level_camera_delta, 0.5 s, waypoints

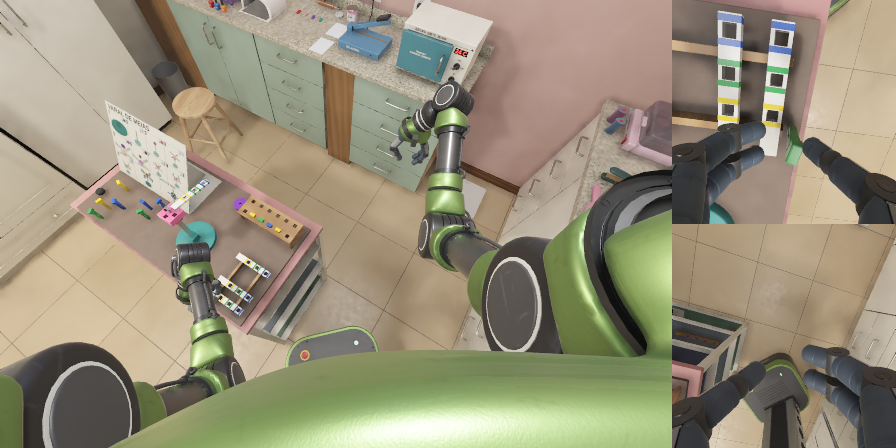R 228 712 585, 4 100 1, 98 -4 -17, 30, tips 0 -24 145, 12 23 147, -12 23 147. L -413 925 186, 0 100 1, -49 1 -87, 31, tips 0 24 145, 12 -24 146, -12 -24 146. Base. Camera 1021, 0 90 44, 100 0 0

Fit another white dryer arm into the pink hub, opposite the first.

R500500500500500500501t500500500i500500500m500500500 L516504502499504500501t500500500i500500500m500500500 B500500500
